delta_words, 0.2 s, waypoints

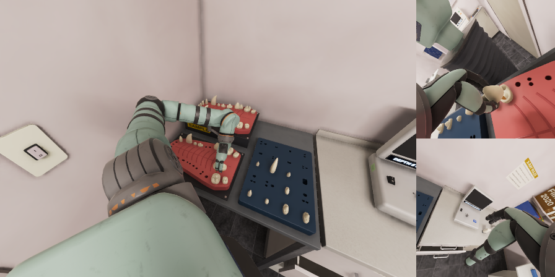R 462 -15 -2, 0 100 0, 85 0 52, 81, tips 13 -10 103, 18 89 104, 3 90 105. L 50 522 374, 1 100 0, 19 -1 98, 26, tips 13 -19 104, 20 -57 105, 5 -57 105. Base. Head 58 44. Camera 609, 0 69 72, 100 0 0

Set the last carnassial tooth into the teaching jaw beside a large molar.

R right 0 tipaway 0 L left 38 down 1 away 3 cw 18 close 14t501486497i499507498m500507498 B500500500
